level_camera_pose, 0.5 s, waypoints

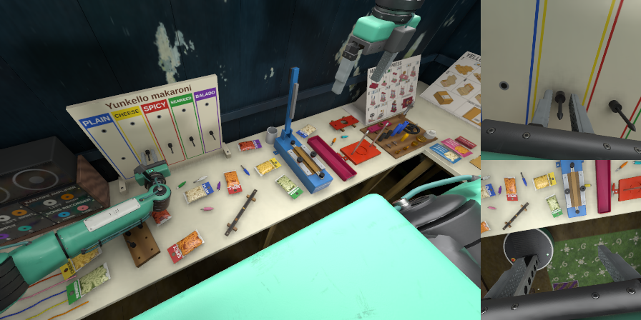R 267 227 415, 0 100 0, 90 0 44, 110. L -352 584 499, -44 0 90, 90 0 44, 26. Base. Camera 746, 1 78 63, 100 -1 0
R567557354500600500590500544110 L412646375456500590590500544026 B500500500

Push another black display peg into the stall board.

R567557353500600500590500544110 L414646371457500590590500543026
